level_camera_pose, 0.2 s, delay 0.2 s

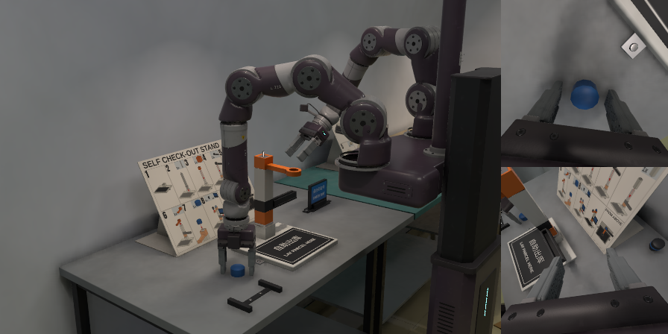R 145 451 1742, -67 67 -32, -44 0 90, 67. L -44 660 1321, 0 100 0, 99 0 -16, 67. Base. Camera 676, 0 27 96, 100 1 0
R536613685433567468456500590067 L489665580500600500599500484067 B500500500

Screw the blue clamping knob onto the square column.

L489665580500600500599500484027
